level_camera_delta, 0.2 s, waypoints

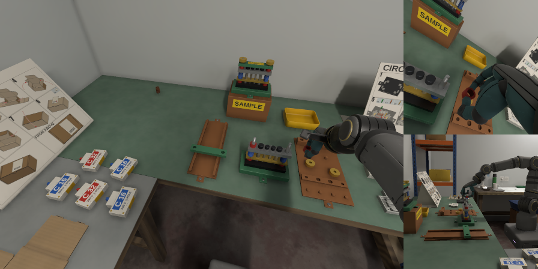R 305 418 373, -15 98 11, 47 -2 88, 8, tips 15 25 90, 15 52 92, 6 38 54. Base. Camera 1345, 0 69 73, 100 0 0

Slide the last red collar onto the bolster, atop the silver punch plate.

R470483520501479500492t499502499i500495498m500500500 B500500500
